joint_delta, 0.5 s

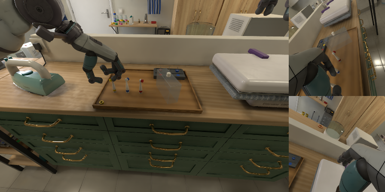R joints 149 48 -75 104 -98 97 -126, 730 -185 321, 0 0 -100, 100 0 0, 119, tips 21 -14 152, 30 130 154, 6 130 155. L joints 143 80 -89 129 101 -69 3, 571 281 98, -3 6 -100, -68 73 6, 15, tips 24 -33 133, 25 -83 135, 8 -54 92. Torso joints 285. Camera 257 27 344, 73 24 -65, 31 -95 0

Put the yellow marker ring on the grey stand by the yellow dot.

L438560487524517523360501t500500500i500500500m500500499
